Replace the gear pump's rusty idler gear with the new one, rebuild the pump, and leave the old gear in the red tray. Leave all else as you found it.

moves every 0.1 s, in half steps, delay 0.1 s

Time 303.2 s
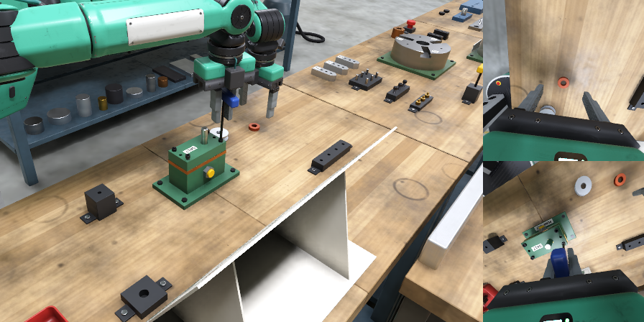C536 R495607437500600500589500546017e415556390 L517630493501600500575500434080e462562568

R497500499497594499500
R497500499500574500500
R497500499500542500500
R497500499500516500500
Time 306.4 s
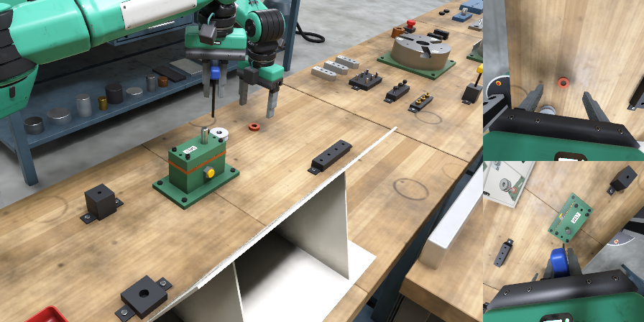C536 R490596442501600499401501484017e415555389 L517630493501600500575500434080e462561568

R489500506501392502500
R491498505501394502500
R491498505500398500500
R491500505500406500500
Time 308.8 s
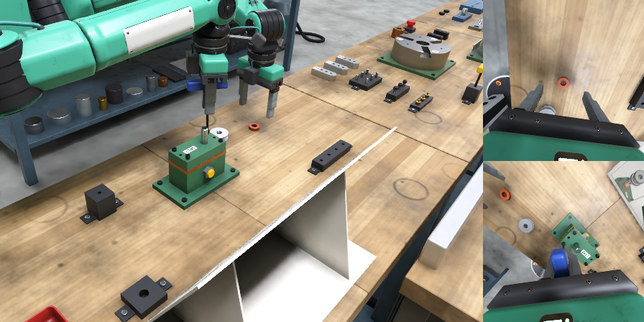C536 R488606444500600499523499403017e416564386 L517630493501600500575500434080e462561568

hold
R496500499500526500500
R497500499500556500500
R497500499500584500500
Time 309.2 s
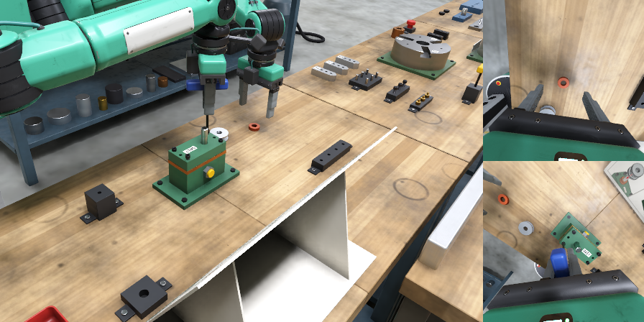C536 R488606444500600499511499401017e416564386 L517630493501600500575500434080e462561568

R497500499499600498500
R497500499499608498500
R497500499501612497500
R497500499501610497500e499490503
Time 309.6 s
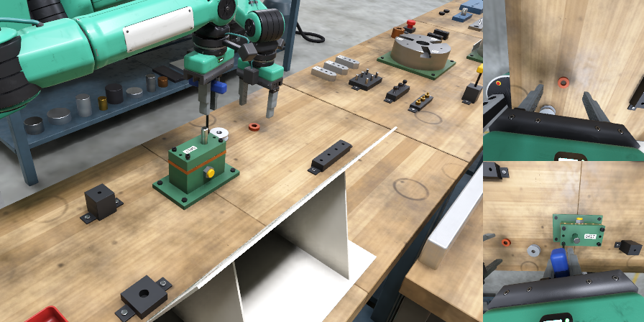C536 R488606444500600499442500419017e416563386 L517630493501600500575500434080e462561568

R497500499499610498500
R498500501500610500500
R497500499500610500500
R497500499501610497500
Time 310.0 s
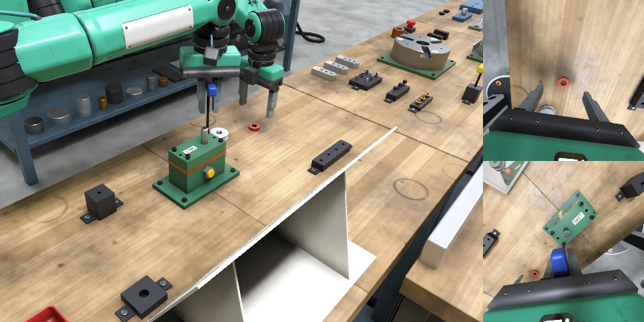C536 R488606444500600499401500486017e415561386 L517630493501600500575500434080e462562568

R497500499501612497500
R498500501499610498500
R498500501499610498500
R498500501499610498500
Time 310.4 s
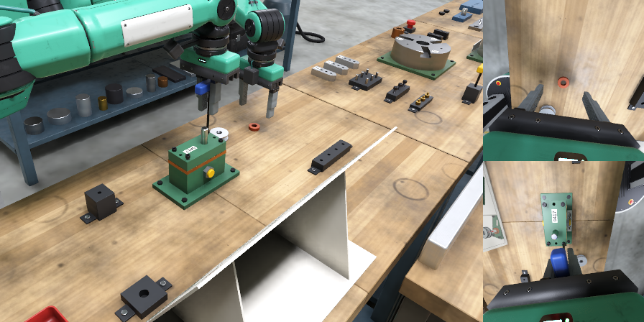C536 R488606444500600499422501562017e415559386 L517630493501600500575500434080e462562568

R497500499501610497500
R497500499499608498500
R498500501499608498500
R498500501499608498500
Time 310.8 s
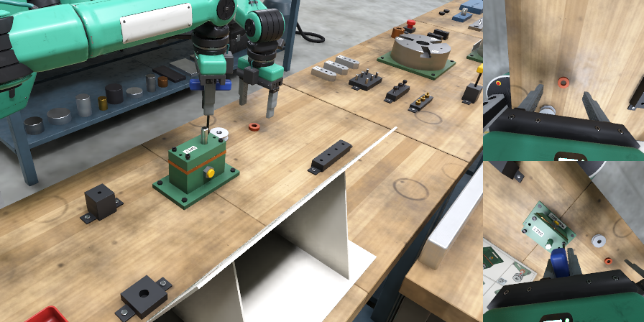C536 R488606444500600499491501600017e414557387 L517630493501600500575500434080e462562568

R497500499499608498500
R497500499499610498500
R497500499499610498500
R497500499499610498500e497484511
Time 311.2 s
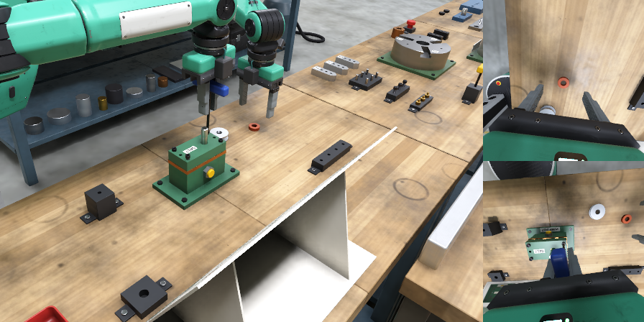C536 R488606444500600499566501575017e414554387 L517630493501600500575500434080e462562568

R497500499499608498500
R497500499499608498500
R497500499500606500500
R497500499500592500500
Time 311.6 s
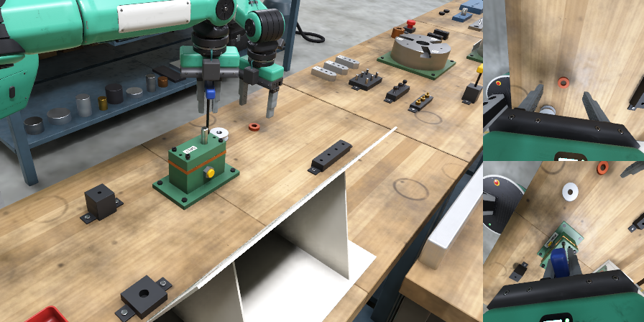C536 R488606444501600499600499505017e413550388 L517630493501600500575500434080e462562568

R497500499500570500500
R497492499500540500500
R497486499500510500500
R497484499499476498500
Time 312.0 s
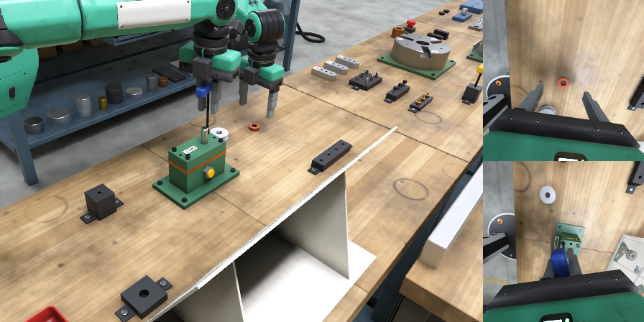C536 R488605444500600500593500463017e412548389 L517630493501600500575500434080e462562568

R496490499499444498500
R495494497500418500500
R497498499499400503500
R497498499498394501500
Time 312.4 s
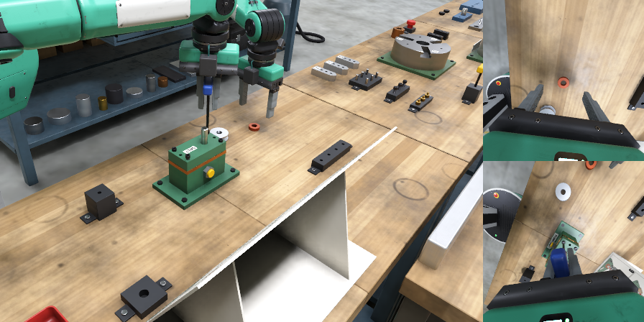C536 R488604444500600499600500509017e412549389 L517630493501600500575500434080e462562568

R496498501500392500500
R496496499500392500500
R497498499500390500500
R497498499500390500500
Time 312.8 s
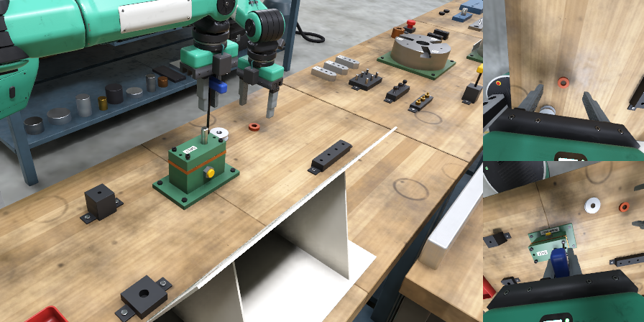C536 R488604444501600499563501578017e413552388 L517630493501600500575500434080e462562568

R497498499500390500500
R496498499500390500500
R496498499500390500500
R497498499500392500500
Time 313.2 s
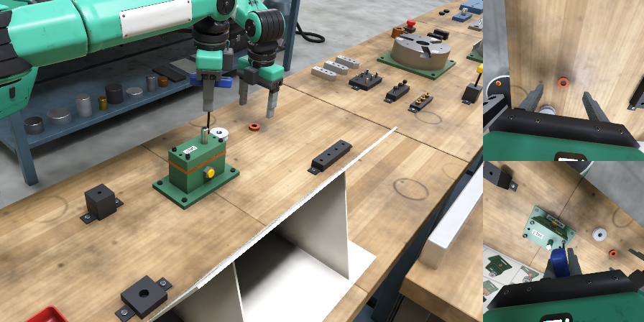C536 R488604444501600499488501599017e414555387 L517630493501600500575500434080e462562568

R497498499501390502500
R497498499501390502500
R496496499500390500500
R496496499500392500500
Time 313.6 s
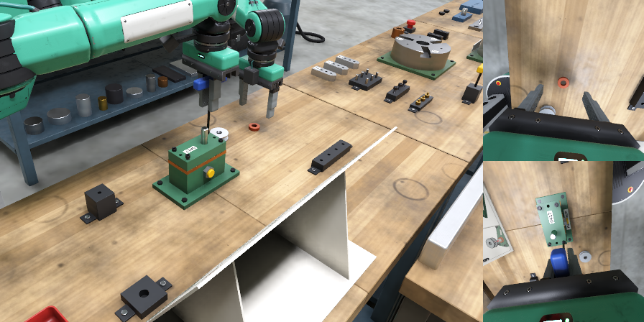C536 R488604444501600499419501559017e415558387 L517630493501600500575500434080e462562568

R497498499500390500500
R498498501500390500500
R496498499500390500500
R496498499500390500500
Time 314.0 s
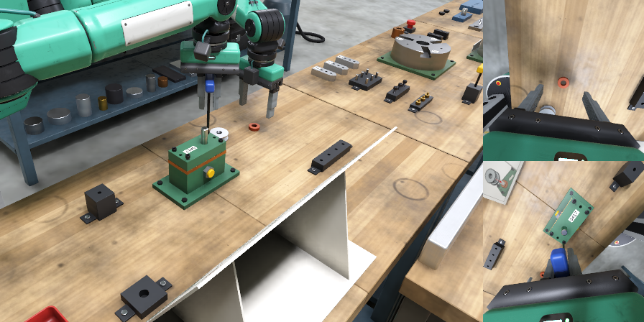C536 R488604444501600499402501483017e415560386 L517630493501600500575500434080e462562568

R497498499500390500500
R497498499500390500500
R496498499498392501500
R496498499498392501500
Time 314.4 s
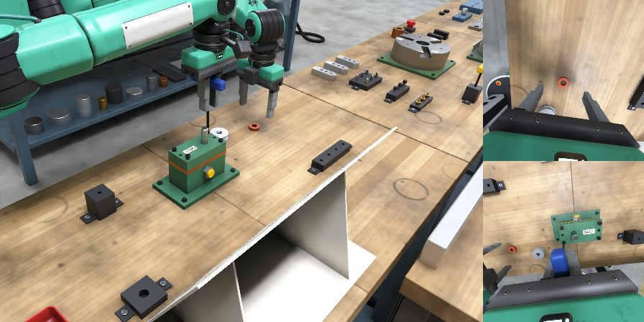C536 R488604444501600500445500416017e416562386 L517630493501600500575500434080e462562568

R496498501500394500500
R497500499500406500500
R497502499500428500500
R497504499500460500500
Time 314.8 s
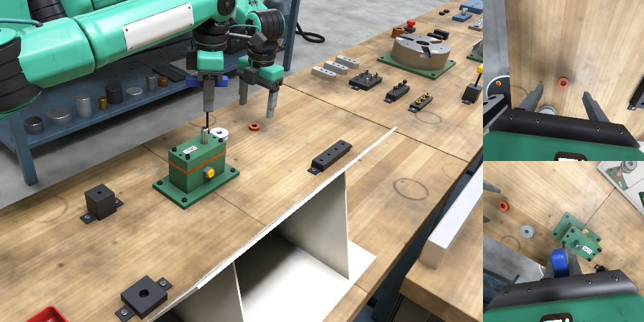C536 R488604444501600499514499401017e416563386 L517630493501600500575500434080e462562568

R496506499500486500500
R496506499
R497506499
R497502499500500500500
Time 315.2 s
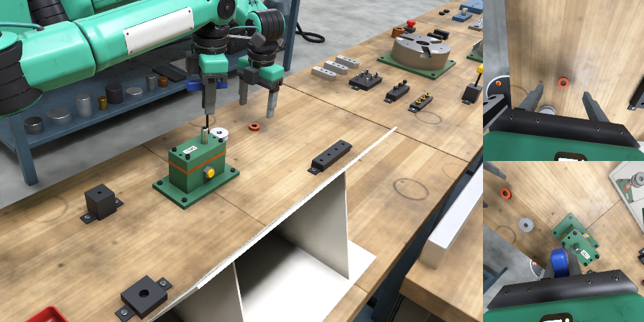C536 R488606444501600499525499403017e416564386 L517630493501600500575500434080e462562568

hold
hold
R496500499500528500500
R496500499500558500500
R497500499500582500500
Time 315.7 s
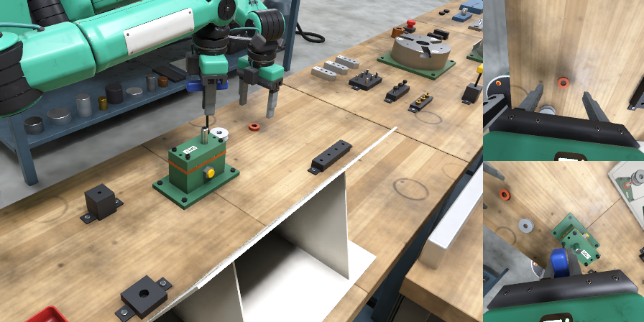C536 R488606444500600499518499402017e416564386 L517630493501600500575500434080e462562568

R497500499500598500500
R497500499499608498500
R497500499499610498500
R497500499501612497500
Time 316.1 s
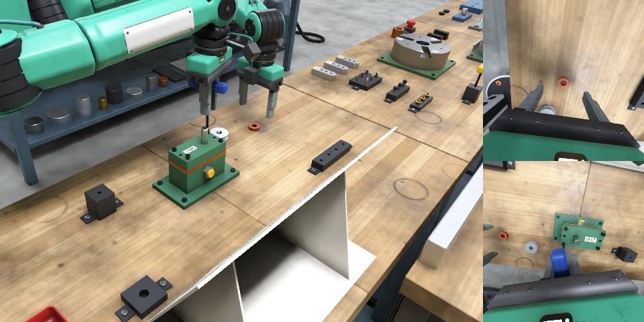C536 R488606444500600499452499412017e416563386 L517630493501600500575500434080e462562568

R497500499501612497500
R497500499499610498500e497486505
R498500501500610500500
R498500501500610500500
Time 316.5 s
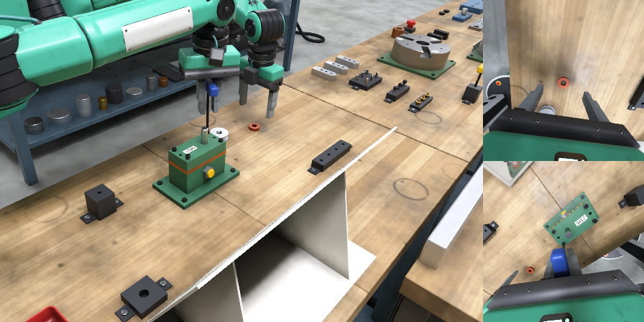C536 R488606444501600499403501475017e415561386 L517630493501600500575500434080e462562568

R497500499501610497500
R497500499501610497500
R497500499499610498500
R498500501499610498500
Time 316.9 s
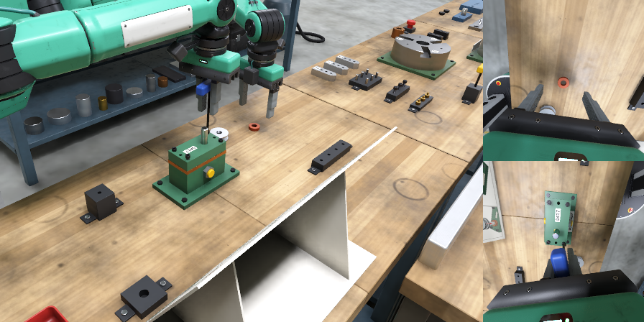C536 R488606444500600500415501553017e415559386 L517630493501600500575500434080e462562568

R498500501499608498500
R497500499499610498500
R497500499499610498500
R497500499499610498500
